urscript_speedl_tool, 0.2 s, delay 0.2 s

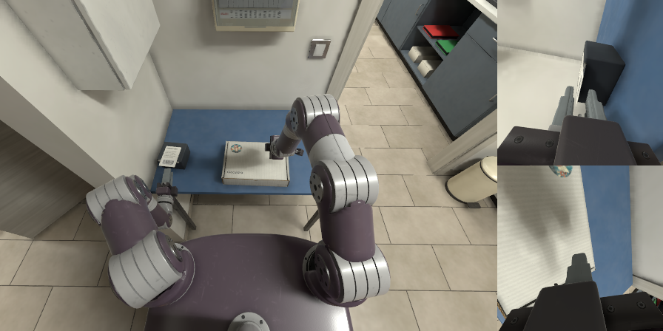R 105 768 573, -9 80 59, 3 -59 81, 0. L -363 839 482, -8 0 100, 0 100 0, 22. Base. Head 0 58. Camera 915, 0 85 53, 100 0 0

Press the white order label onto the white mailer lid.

speedl(in_tool([0.000, 0.000, 0.000, 0.00, 0.00, 0.00]), a=5) # right
rq_move(255) # right
speedl(in_tool([0.004, 0.001, 0.003, -0.01, -0.03, -0.01]), a=5) # left
rq_move(203) # left
set_base([0.000, 0.000, 0.00])
set_head([0.00, 0.00])
